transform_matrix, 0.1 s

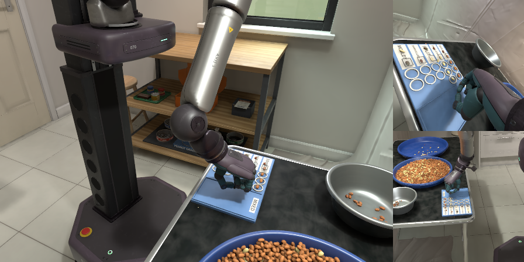R 504 -50 22, 2 2 -100, 74 68 2, 0, tips 17 36 106, 19 53 108, 7 44 69, -10 41 61, -22 40 56. Base. Camera 713 -513 486, -50 70 -51, 81 59 1
matrix: -0.677 0.736 0.018 0.504 0.736 0.677 0.016 -0.050 -0.001 0.024 -1.000 0.022; gripper: 0.000; thumb: 0.017 0.036 0.106; index: 0.019 0.053 0.108; middle: 0.007 0.044 0.069; ring: -0.010 0.041 0.061; little: -0.022 0.040 0.056
base: 0.000 0.000 0.000

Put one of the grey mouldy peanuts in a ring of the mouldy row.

matrix: -0.677 0.736 0.018 0.504 0.736 0.676 0.016 -0.050 0.000 0.024 -1.000 0.022; thumb: 0.017 0.037 0.105; index: 0.019 0.052 0.107; little: -0.021 0.039 0.055
